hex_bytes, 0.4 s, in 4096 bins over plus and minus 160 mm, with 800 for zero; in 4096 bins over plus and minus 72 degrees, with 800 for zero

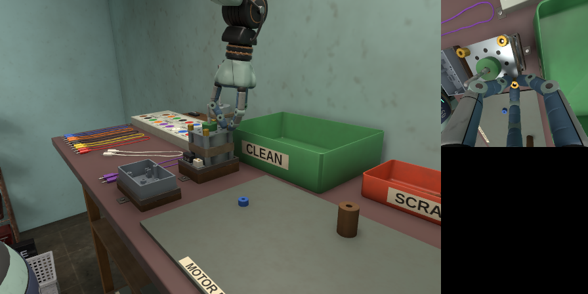R 14 179 717, -16 99 2, 97 16 -16, 8, tips 0 -12 147, 12 5 146, -9 6 146. Base. Camera 300, -1 31 95, 100 5 0

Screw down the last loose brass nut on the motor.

8028027F9804802B47FFF8008008007F88128027ED7F3807800800800
